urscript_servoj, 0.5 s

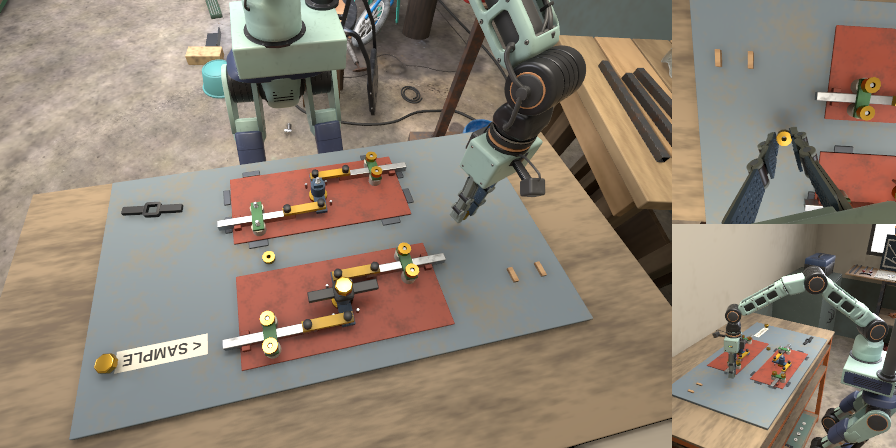R joints -36 50 -10 74 9 56 5, 558 306 82, 1 1 -100, 33 -94 -1, 22. Torso joints 323. Base. Camera 863 -27 615, -51 12 -85, 20 98 2
servoj([-0.6227, 0.8703, -0.1669, 1.2872, 0.1568, 0.9846, 0.0913])
rq_move(214)
set_torso([0.323])
set_base([0.000, 0.000, 0.0000])

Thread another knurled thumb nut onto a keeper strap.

servoj([-0.2739, 0.6435, 0.0629, 1.6313, -0.0538, 0.8659, -0.9749])
rq_move(233)
set_base([0.000, 0.000, 0.0001])
